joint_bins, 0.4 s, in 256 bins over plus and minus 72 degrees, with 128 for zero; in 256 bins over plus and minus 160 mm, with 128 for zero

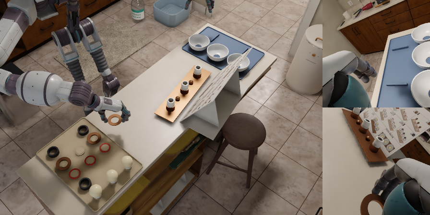R joints 94 56 -79 101 94 -54 -23, 714 -196 91, -1 0 -100, 46 89 -1, 60, tips 21 18 153, 34 98 155, 9 99 154. L joints 116 119 -93 137 56 -76 67, 382 612 194, 0 0 -100, -70 -71 0, 119, tips 22 14 152, 34 -130 153, 9 -130 155. Torso joints 489. Camera 1558 -551 1267, -50 38 -78, 60 80 0

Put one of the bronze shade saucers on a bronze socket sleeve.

132 115 125 132 115 128 149 97 128 128 128 128 128 128 128 128 128 128 128 128 128 128 128 128 255 128 128 128 128 128 128 128 128 128 128
